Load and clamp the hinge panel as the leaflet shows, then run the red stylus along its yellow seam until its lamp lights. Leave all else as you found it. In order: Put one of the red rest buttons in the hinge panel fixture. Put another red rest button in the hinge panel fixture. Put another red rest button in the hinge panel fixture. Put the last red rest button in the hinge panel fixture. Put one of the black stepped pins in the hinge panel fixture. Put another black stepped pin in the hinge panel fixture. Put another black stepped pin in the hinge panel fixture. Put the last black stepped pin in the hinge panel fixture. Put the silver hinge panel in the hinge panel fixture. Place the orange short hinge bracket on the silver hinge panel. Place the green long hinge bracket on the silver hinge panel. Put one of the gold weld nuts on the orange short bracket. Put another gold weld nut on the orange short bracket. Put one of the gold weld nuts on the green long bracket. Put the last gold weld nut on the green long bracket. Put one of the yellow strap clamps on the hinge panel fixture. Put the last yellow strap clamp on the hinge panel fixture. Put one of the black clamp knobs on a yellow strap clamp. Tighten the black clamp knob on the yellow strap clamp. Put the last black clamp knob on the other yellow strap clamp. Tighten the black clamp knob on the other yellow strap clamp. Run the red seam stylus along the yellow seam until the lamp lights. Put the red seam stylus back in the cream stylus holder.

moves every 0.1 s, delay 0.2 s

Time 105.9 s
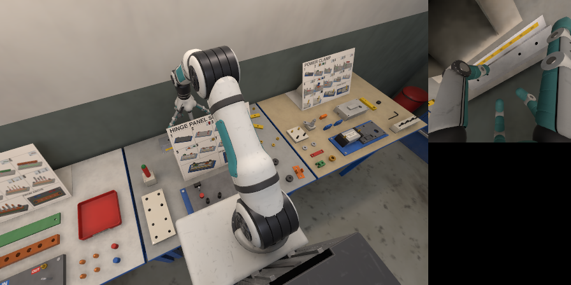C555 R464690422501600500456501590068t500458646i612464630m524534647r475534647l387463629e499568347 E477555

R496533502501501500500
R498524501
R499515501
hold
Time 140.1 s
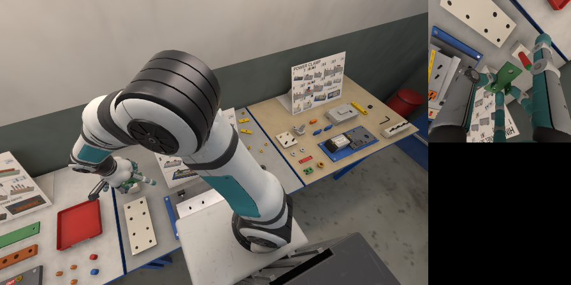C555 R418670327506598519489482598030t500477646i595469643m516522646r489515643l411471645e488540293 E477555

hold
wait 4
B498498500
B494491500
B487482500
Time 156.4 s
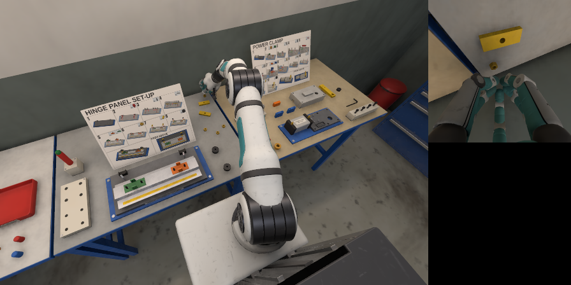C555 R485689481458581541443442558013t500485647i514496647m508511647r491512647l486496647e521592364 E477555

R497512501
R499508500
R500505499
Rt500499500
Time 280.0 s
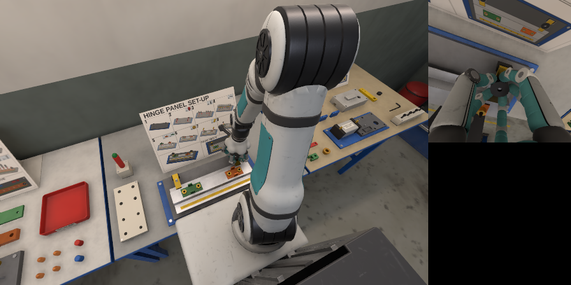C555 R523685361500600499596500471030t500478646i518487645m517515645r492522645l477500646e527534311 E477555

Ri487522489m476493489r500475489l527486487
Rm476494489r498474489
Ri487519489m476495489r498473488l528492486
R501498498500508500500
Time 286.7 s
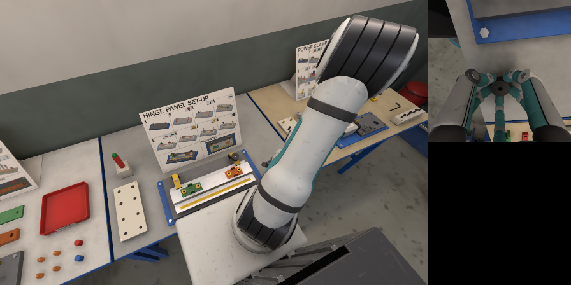C555 R573699349500600500560500580032t500477647i523493647m515520646r486519646l479493647e554541319 E477555

R495474507500490500500
R492472513500481500500
R488477517500474500500
R484484518500470500500t500513494i483506491m490486492r511484491l517505491
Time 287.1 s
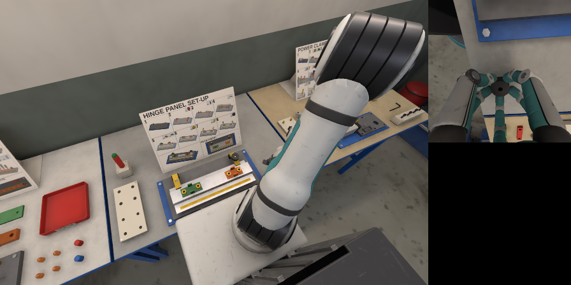C555 R572692351500600500554500584031t500478646i522493646m514520646r487519646l479493646e550537314 E477555

R480488517500468500500t500514492i481506489m488484490r512482489l519506489
R477489514500467501500t500516491i479507487m487482488r513481487l521506487
R474490511500468501500i479507488
R472489509500468500500t500515492l521506488
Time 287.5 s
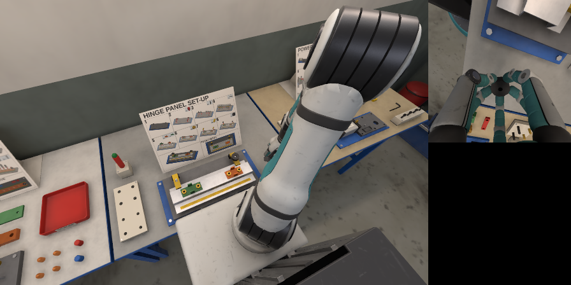C555 R566684358501600500515500599030t500478646i522493646m514520646r487519646l479493646e544534310 E477555

R470489505500468500500
R468488503500468501500
R466488501500468501500
R465488499500468501500
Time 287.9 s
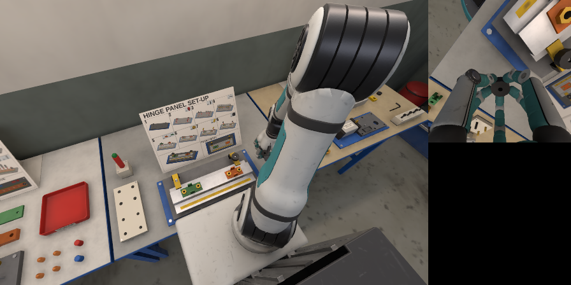C555 R554680362501600500467500594030t500479646i522493646m514520646r487519646l480493646e538533308 E477555

R464488497500468501500
R463489495500468501500
R461491493500468500500
R461494492500468500500
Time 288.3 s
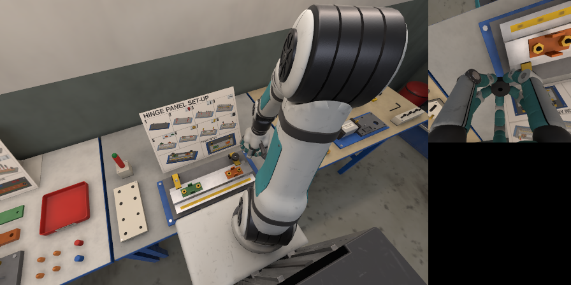C555 R539675362500600500427500568030t500479646i522493646m514520646r487519646l480493646e532531302 E477555

R460497491500468501500
R460499490500468501500
R460500488500468501500
R460500487499468501500
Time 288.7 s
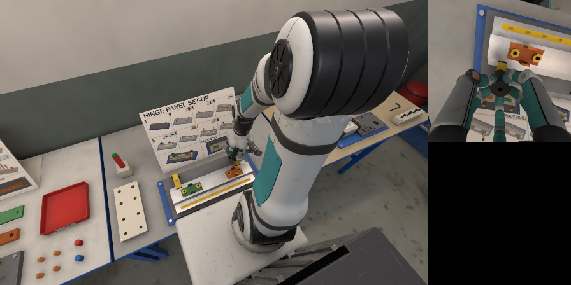C555 R522672359501600500404501526030t500479646i522493646m514520646r487519646l480493646e528529296 E477555

R461500486499468501500
R461500485500468501500
R462500485500468501500
R463499484499468501500
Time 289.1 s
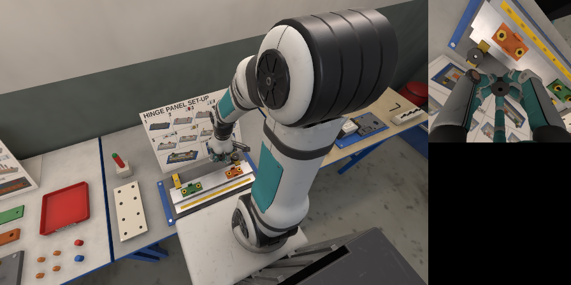C555 R504672353501600500402501478030t500479646i522493646m514520646r487519646l480493646e525529295 E477555

R464499484499468501500
R465500484500468501500
R467500484500468501500
R469500484499468501500
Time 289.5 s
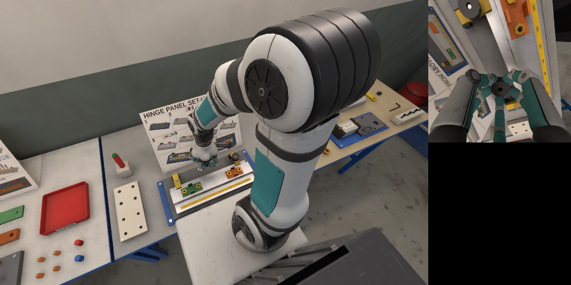C555 R488672347501600500424501436030t500479646i522493646m514520646r487519646l480493646e521529294 E477555

R471500484499468501500
R473500484499468501500
R475500485499468501500
R478500485500468501500
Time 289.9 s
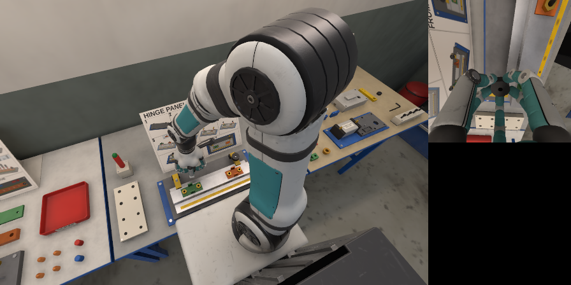C555 R474673339501600500462501407030t500479646i522493646m514520646r487519646l480493646e517530294 E477555

R481500486500468501500
R483500486499468501500
R487502487499468501500
R491505488500469501500
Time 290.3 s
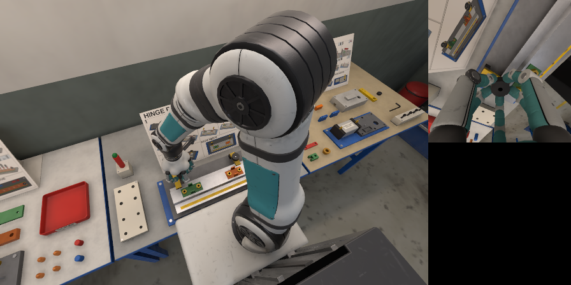C555 R464673333501600500510500400030t500479646i522493646m514520646r487519646l480493646e514531294 E477555

R495508491500475501500
R498510494499482500500
R499506497499491500500
R500502499t500513493i482506490m490484490r511484490l517506490
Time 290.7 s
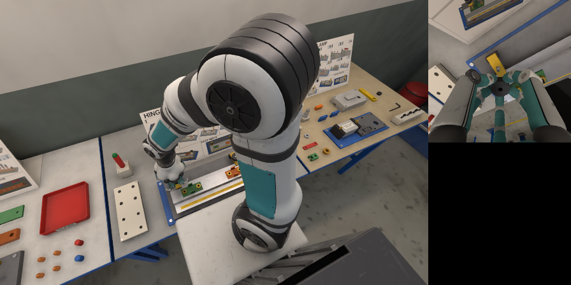C555 R459675328500600500551500414030t500479646i522493646m514520646r487519646l480493646e510531294 E477555

Rt500510495i486505493m492487493r509487493l514505493
hold
Ri485505492
Rt500511495r510486492
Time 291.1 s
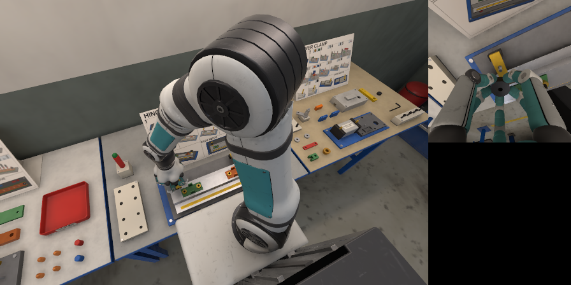C555 R459677327500600499558499419030t500478646i522493646m514520646r487519646l479493646e508532295 E477555

R502499500
hold
R502499500
hold
hold
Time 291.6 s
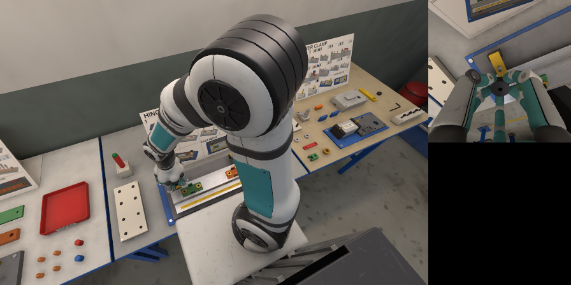C555 R459677327500600499558499418031t500478646i522493646m514520646r486519647l479493646e509532295 E477555

R501501507
R501503513501499500500
R501504513
R501505509
R501507505
